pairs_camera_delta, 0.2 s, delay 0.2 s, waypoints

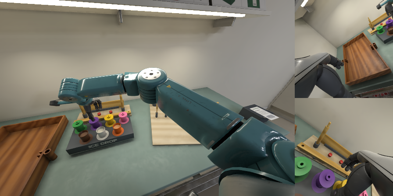R -280 86 534, 2 85 52, -5 -52 85, 63, tips 15 8 124, 24 86 125, 6 86 125. L -485 214 15, 0 84 54, 62 43 -66, 96, tips 15 12 123, 21 -106 124, 4 -106 125. Base. Head -38 33. Camera 503, 0 -84 -54

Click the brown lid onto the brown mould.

R: position x=+94 y=-20 z=+11 rotation rx=-0.1 ry=+0.3 rz=+0.3 grip=+1 thumb thumb_x=+0 thumb_y=+0 thumb_z=+0 index index_x=+0 index_y=+0 index_z=+0 middle middle_x=+0 middle_y=+0 middle_z=+0 | L: position x=+1 y=+0 z=+0 rotation rx=+0.1 ry=-0.1 rz=+0.1 | base forward=+0 left=+0 turn_left=+0.0 | head pan=+0.2 tilt=+0.0
